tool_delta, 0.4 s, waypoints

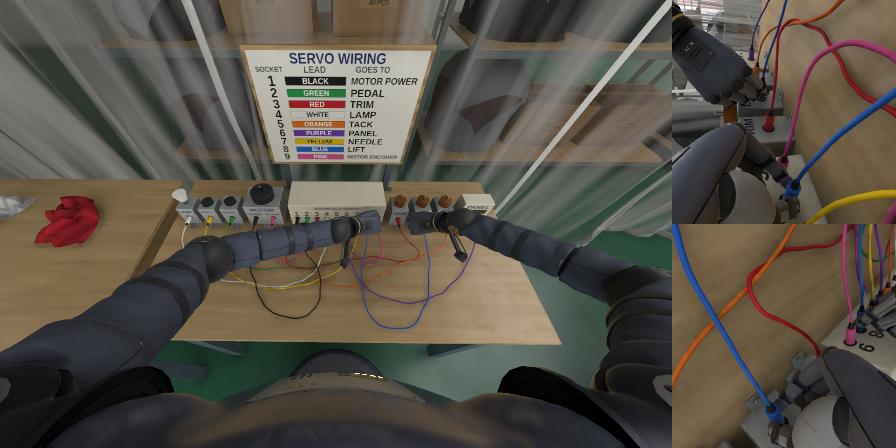R 304 653 470, 34 65 68, -90 44 3, 1, tips 14 35 124, 18 57 125, 7 44 64, -10 43 57, -22 42 51. L 111 653 469, 2 71 70, -100 5 -2, 1, tips 13 -35 124, 16 -57 126, 6 -45 64, -10 -43 57, -22 -42 51. Base. Head 0 54. Camera 699, 0 81 58, 100 0 0

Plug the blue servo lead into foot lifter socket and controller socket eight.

R495500504500500500499t502524490i502477489m500500499r500500499l500500500 L495502506500500500499t503473489i505525488m500500500r500500499l500500500 B500500500
